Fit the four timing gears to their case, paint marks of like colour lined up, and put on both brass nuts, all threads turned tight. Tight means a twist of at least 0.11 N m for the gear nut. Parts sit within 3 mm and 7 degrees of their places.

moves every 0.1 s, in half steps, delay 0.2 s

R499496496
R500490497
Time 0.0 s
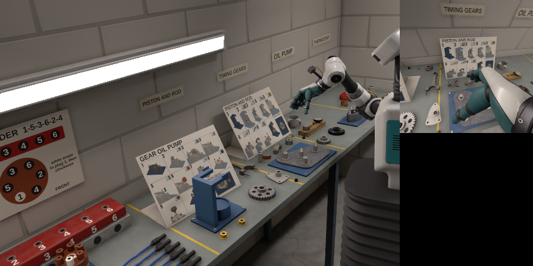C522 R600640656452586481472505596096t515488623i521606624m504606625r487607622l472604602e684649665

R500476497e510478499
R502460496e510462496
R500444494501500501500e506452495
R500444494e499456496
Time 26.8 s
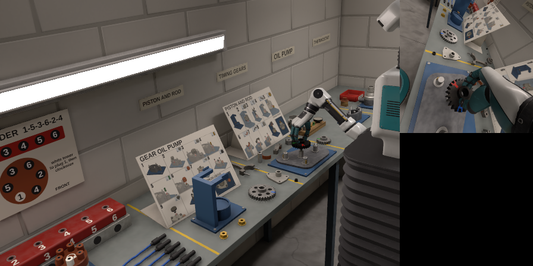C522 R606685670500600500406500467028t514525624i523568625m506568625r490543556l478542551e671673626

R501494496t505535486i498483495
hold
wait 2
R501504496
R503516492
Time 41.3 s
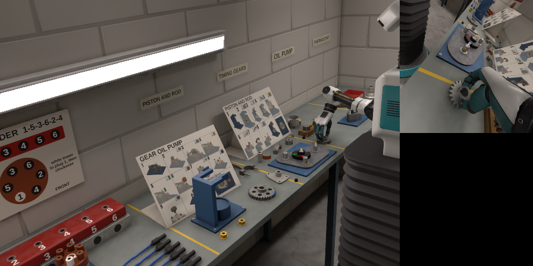C522 R650706718500600499419500441030t515523625i524569626m506568626r490541561l479540556e693651661

R499434497t502519495i498491498m500492497r499500499l500500499
R499414497i498490497m500491497l500500499
R499402497t502521494i498489497r500500499
R499396502500508500500
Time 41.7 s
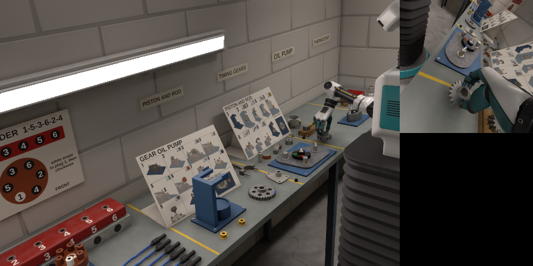C522 R650695718500600500419500441030t515524624i524569626m506568625r490541561l479540555e696650662

R497402508500520500500t502523494i498488497m499490496r500501499l500500499
R494426515500538500500
R493454524500552500500t502525493i498487497m499488496r500500498
R493474529500560500500
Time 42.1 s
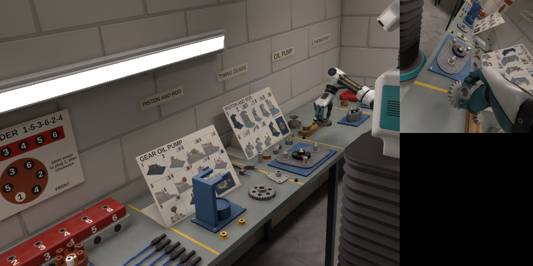C522 R649676721500600500410500457029t515524625i524569626m506568625r490542559l478540554e702645665

R490478532500562500500t502526491i498485495m500488495r500500499l501501499
R491482530502564501500t502527491m500487495
R491484530502564501500t502528490i498484495r500501499
R493486529500562500500t503529490m500486495l500500499
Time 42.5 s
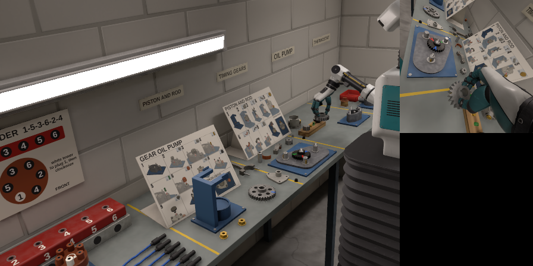C522 R647674727500600500400500494029t515524624i524569625m505568625r490542558l479541553e707646664

R491484530500562500500t503530489i498483495m500486494
R490484529500562500500t503531489m500485494r500500499
R490484529502562501500t503532488i497482495
R490486529503562499500t503533487m500484493l500501499
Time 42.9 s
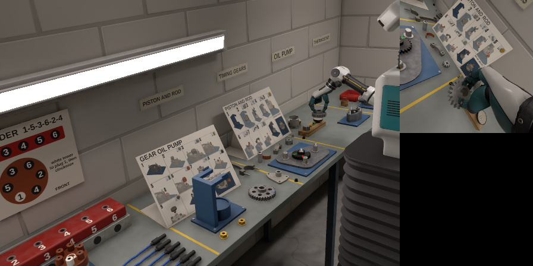C522 R646672734500600499407500538029t515525624i524569625m505568625r490542557l478541552e707648662

R491486530501564498500
R491484530500562500500
R493484529500560500500t503533488i498481494r499501499
R492486526501556498500
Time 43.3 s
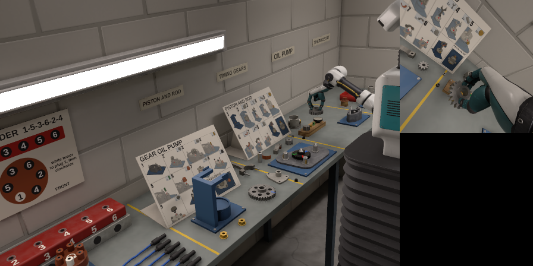C522 R644670741500600500432500574028t515525624i524569626m505568625r490542557l478542551e698652660

R492486523501550498500
R492486519501542498500
R495488514501536498500
R498490506501520498500
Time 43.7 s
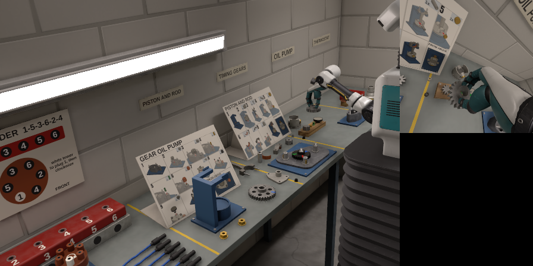C522 R642669747500600500463500593028t515525624i525569626m505568625r489543556l478542551e687652659

hold
hold
hold
B498502503
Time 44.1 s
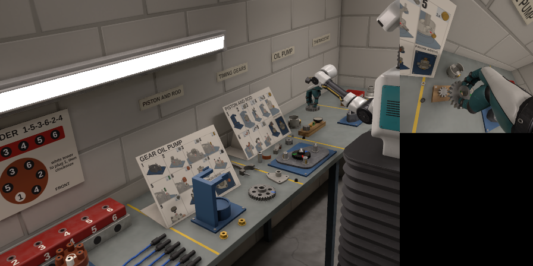C522 R642668748500600500471500596028t515525624i525569626m505568625r489543556l478542551e683652659

B493508510
B484517521
R498488489502502501500 B475525532
B468532541
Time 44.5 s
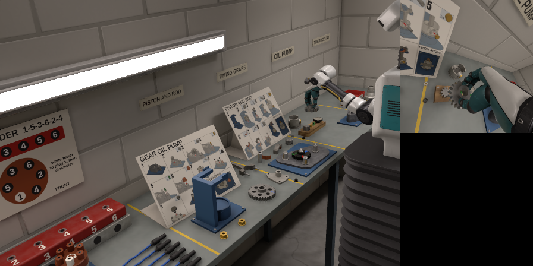C522 R637669744500600500468500595028t515525624i525569626m505568625r489543556l478542551e681652655

R501488488 B463537547
B459541552
B459541553
B460539552
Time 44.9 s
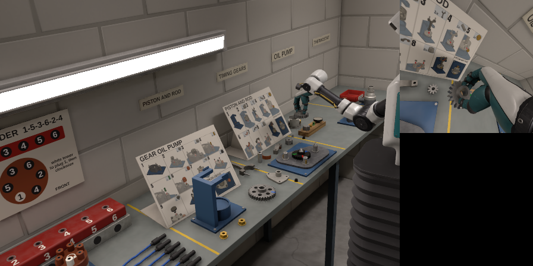C522 R614668716500600501457499590028t515525624i525569626m505568625r489543556l478542551e670652636

B463536548
B467532542
B474526534
B483518523
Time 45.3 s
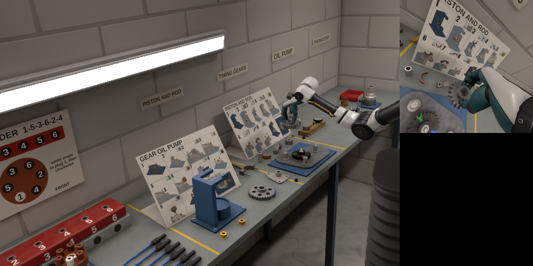C522 R594668687500600500445500584028t515525624i525569626m505568625r489543556l478542551e660652614

B491510512
hold
hold
hold
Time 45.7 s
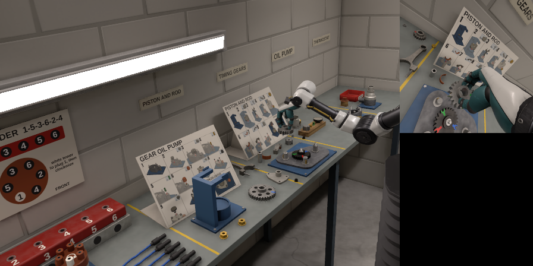C522 R589668676500600501441499581028t515525624i525569626m505568625r489543556l478542551e658652607

hold
hold
hold
hold
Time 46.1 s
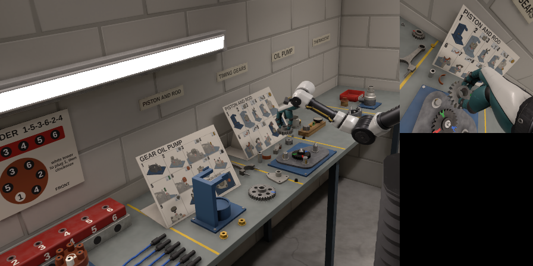C522 R589669677500600500442500581028t515525624i525569626m505568625r489543556l478542551e658652607

hold
hold
Rt502533488i497480494
R501492494500504500500
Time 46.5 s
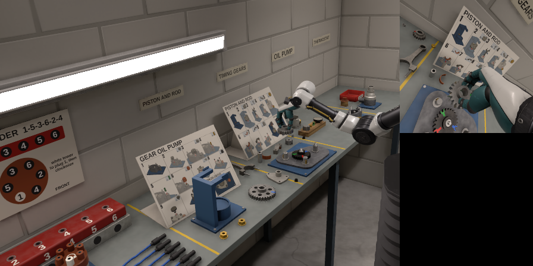C522 R589669677500600500441500581028t515525624i525569626m505568625r489543556l478542551e658652607

R501492492500514500500
R501492487500526500500
R499492486500540500500
R497492482500550500500
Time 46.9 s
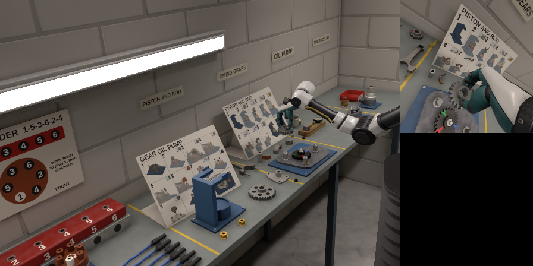C522 R589669676500600500452500588028t513525624i525568626m505568625r489543556l478542551e656653605

R497494480500556500500
R499494478502560499500
R500496480502562499500
R499500481500560500500t505533487
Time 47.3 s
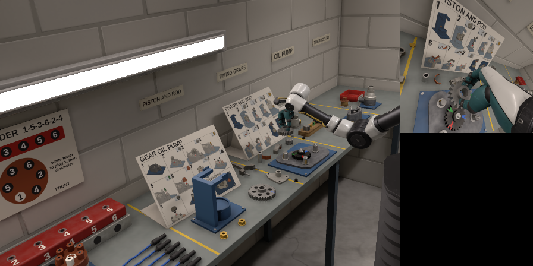C522 R588669673500600500485500599028t513525624i525568626m505568625r489543556l478542551e648653599

R499514481500556500500
R498532484500546500500
R502554489499526498500
R502560496
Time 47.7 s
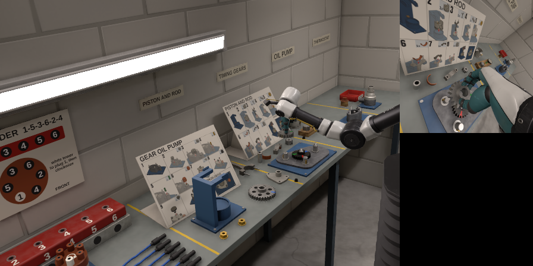C522 R588673669500600500524500597028t514524624i525568626m505568625r489543556l478542551e640650594

R502552496
R500532497
R500512497t506533488i496481493
hold
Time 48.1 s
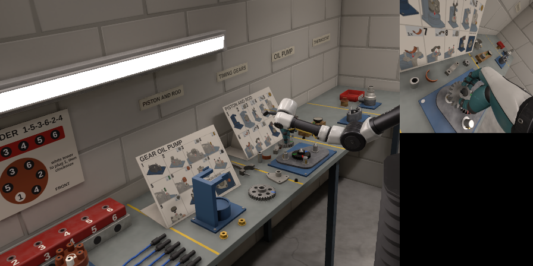C522 R588685669500600499528500596028t514525624i525568626m505568625r489543556l478542551e641652593

hold
hold
R502492496
Rt502534487m501486494
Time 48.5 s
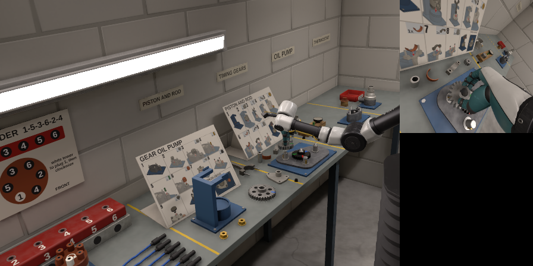C522 R588685669500600499528500596029t517524624i523569625m505567625r489543556l478542551e641652593

hold
hold
hold
hold
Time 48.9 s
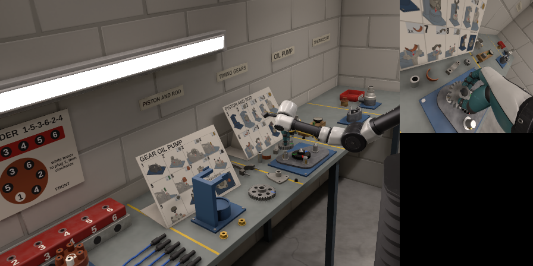C522 R588685669500600499528500596029t516524624i523569625m507567625r489543556l478542551e641652592

hold
R502490499t501534488
hold
hold
hold
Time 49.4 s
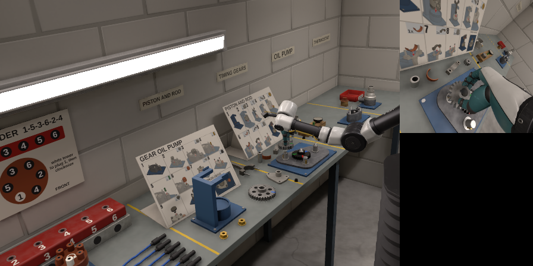C522 R588685669500600500528500596029t515524624i523568625m507567625r489543556l478542551e641652593

R499504496503498500500
R498518494503496500500
R498528491501496502500
R501526494501498502500
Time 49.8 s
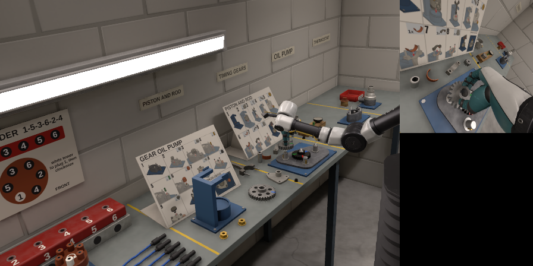C522 R587687669500600500526499596029t514524625i523568625m507567625r489543556l478542551e641653592

R500522497
R500518497t504535487i498482494
R500518497
R502516496
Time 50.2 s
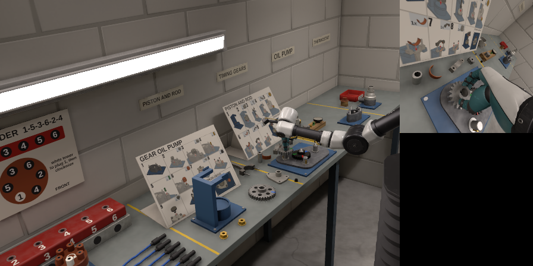C522 R587693669500600501525499597029t514524624i524568625m507567625r489543556l478542551e642654591

R502508496
hold
hold
R500494497
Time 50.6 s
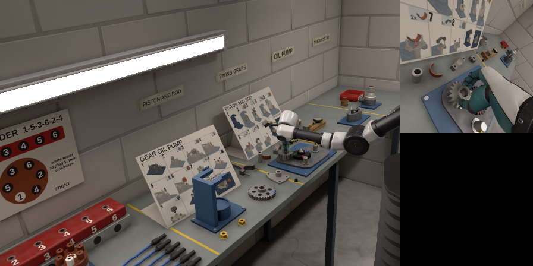C522 R587696669500600501526499597029t515524624i524568625m507567625r489543556l478542551e642655591

R500494497
R500500497t505534487
R500508497
R500512497
R500510497t503526492i498486496m499489496
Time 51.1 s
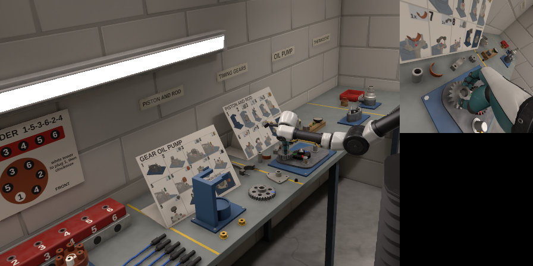C522 R587698669500600501526499597029t515524624i524568625m507568625r489543556l478542551e642655591

Rt501509498i499495499m500496499
Rt500499500i500501500m500501500
Rt500497500i500503500m500503500
Rt500495500i500505500m500504500
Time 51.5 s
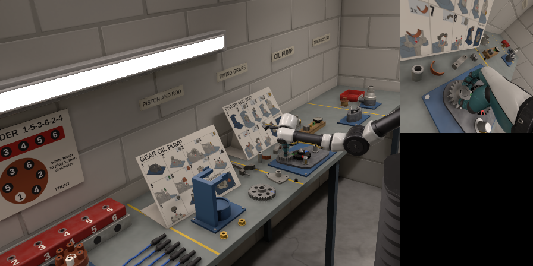C522 R587700669500600501525499597030t515523624i524569625m507568625r489543556l478542551e642655590

Rt500492500i499508500m500508500r500498503l501498503
Rt500495500i499505500r500499503l500499503
Rt500499500m500503500r500498506l500499504
R500494497r500499504
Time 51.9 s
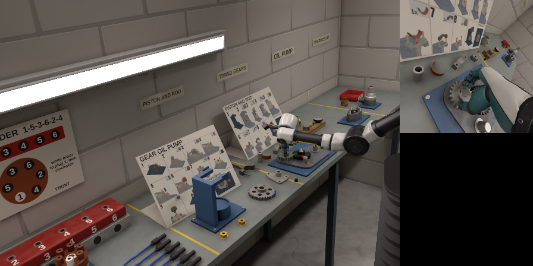C522 R587699669500600501525499597044t515516625i524576626m507575625r490542558l478541553e642655590

R502478496
R502458496r500500502l500500502
R503448498r500500502
R502450499t500501500r500500502
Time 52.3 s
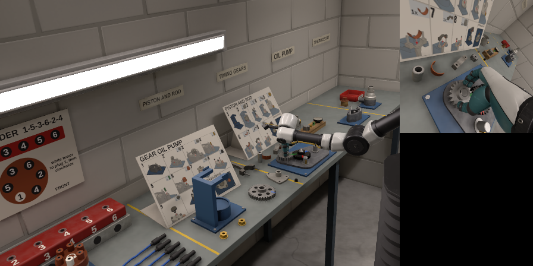C522 R587696669500600501525499597045t515517625i524577625m507577625r490541563l478540556e642655591

R502468499r500500502l501500501
R500486497
hold
Rr500500501l500499501
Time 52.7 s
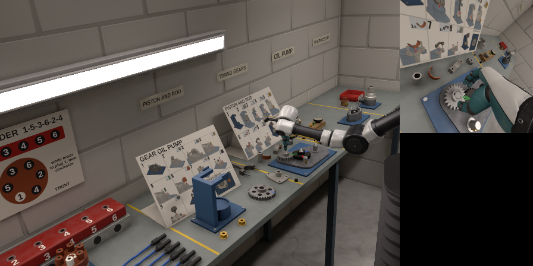C522 R587690669500600501525499597044t515517625i524577625m507577625r490541565l478540558e642654591

R500492497
R500470497
R499448496500496500500l501500501
R493438483500484500500
R482448466500466500500
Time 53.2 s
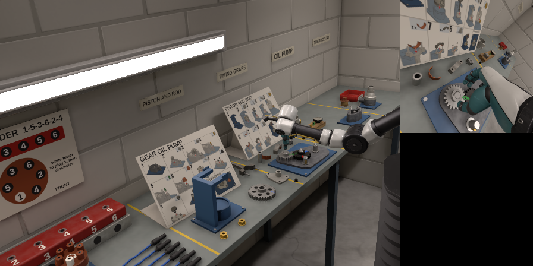C522 R587686669500600501525499597044t515517625i524577625m507577625r490541566l478539559e641653592

R470472450502450499500
R465494442502440499500
R464508437500436500500
R464508437500434500500
